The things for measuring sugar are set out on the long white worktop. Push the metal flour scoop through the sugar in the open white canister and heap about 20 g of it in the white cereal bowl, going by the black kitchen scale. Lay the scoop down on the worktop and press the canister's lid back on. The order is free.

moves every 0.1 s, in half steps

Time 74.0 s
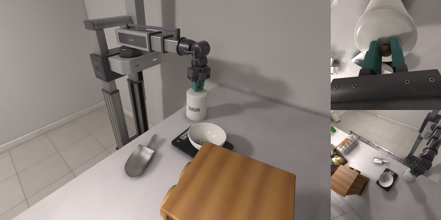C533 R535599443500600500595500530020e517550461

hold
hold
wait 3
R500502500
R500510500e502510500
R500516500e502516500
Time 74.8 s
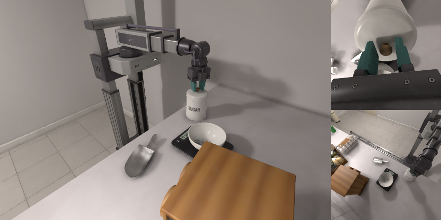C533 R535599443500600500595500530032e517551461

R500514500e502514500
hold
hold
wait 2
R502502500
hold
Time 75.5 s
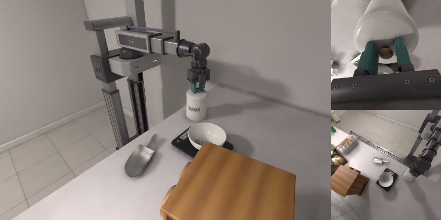C533 R535601443500600500595500530032e517553461

hold
hold
R502504498
hold
hold
R502502498
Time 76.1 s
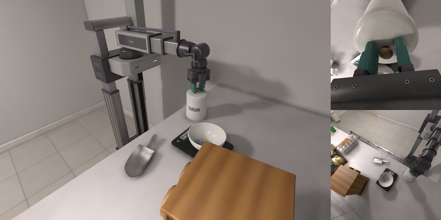C533 R535601443500600500595500530032e518553461

hold
hold
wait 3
R502504498
hold
R502502498
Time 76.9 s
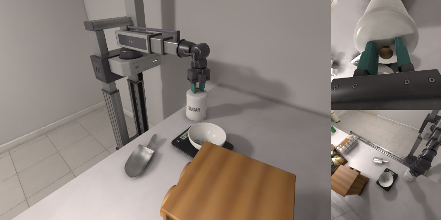C533 R535601443500600500595500530032e518553461

hold
hold
hold
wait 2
R502496498
R502482498e500480500
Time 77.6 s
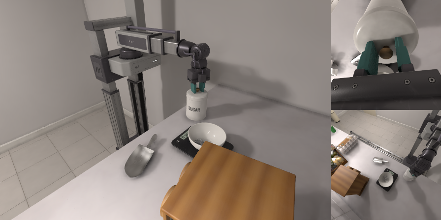C533 R535601443500600500595500530032e518553461

R502462498e500464500
R500444500e502452498
R500438500e502450500
R502438498e502450500
R500440500e500450500
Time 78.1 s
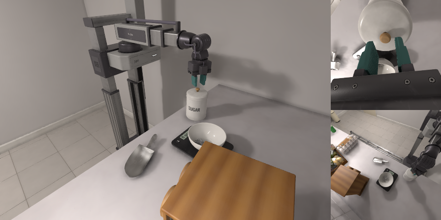C533 R536592443500600500595500530032e518542461

R498452500e500452500
R500470500e500470500
hold
hold
hold
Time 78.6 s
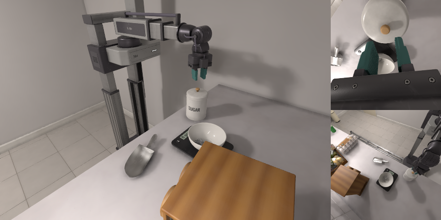C533 R536584443500600500595500530032e518535461

hold
R486500512500500500540
R472500528500500500540
R454500546500500500540
R442500558500500500540
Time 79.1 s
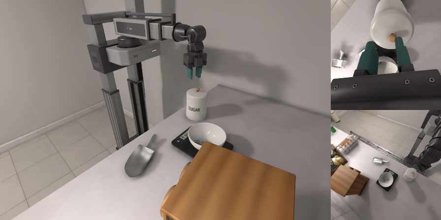C533 R531584448500600500595500530032e513535466

R436500562500500500540
R436500562500500500540
R446500552500500502540
R462500538500500502537
R480500520
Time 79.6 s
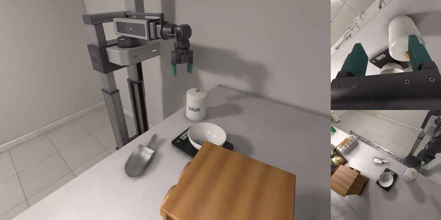C533 R517584461500600499595500530072e499535479

hold
hold
hold
R500500500
hold
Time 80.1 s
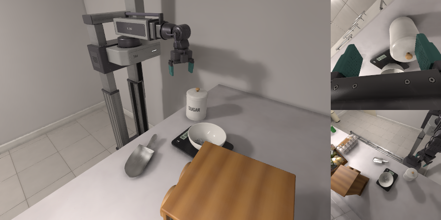C533 R516584462500600500595500530094e498535480

hold
hold
hold
hold
hold
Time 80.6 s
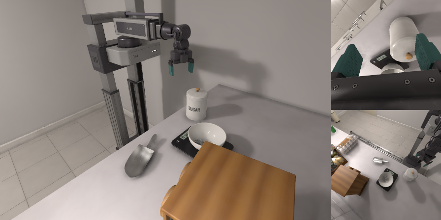C533 R516584462500600500595500530094e498535480

done
